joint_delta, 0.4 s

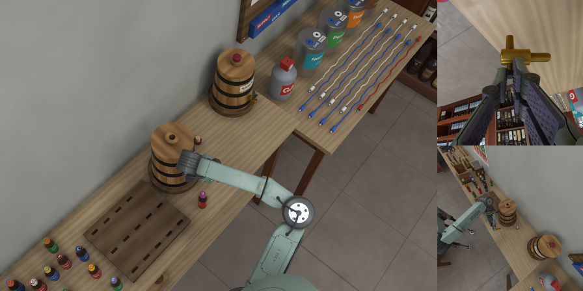R joints 51 116 -82 106 -88 111 -44, 712 -75 98, 14 -52 -84, 99 12 9, 7. Torso joints 612. Base. Camera 62 181 1496, 48 -17 -86, -24 -97 6

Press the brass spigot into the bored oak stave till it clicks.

R415548456678360516439493 B500500500
